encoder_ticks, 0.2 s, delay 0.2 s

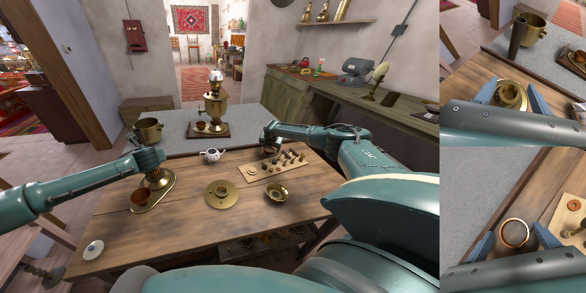R joints 69 56 -91 54 61 -53 -109, 565 -592 31, 29 -42 -86, -85 -53 -2, 83. L joints 79 14 -95 85 27 -74 -90, 619 22 148, 79 6 -61, 8 -100 1, 63. Torso joints 400. Base. Head -27 38. Camera 104 -37 551, 70 -36 -61, -45 -89 0
2834,2683,1015,2657,2739,1442,809,83,2946,2206,962,3017,2353,1201,1020,63,400,0,0,2048,1743,2481

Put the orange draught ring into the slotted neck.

2828,2665,1012,2628,2749,1439,791,43,2948,2204,964,3014,2357,1200,1016,63,399,0,0,2048,1744,2481
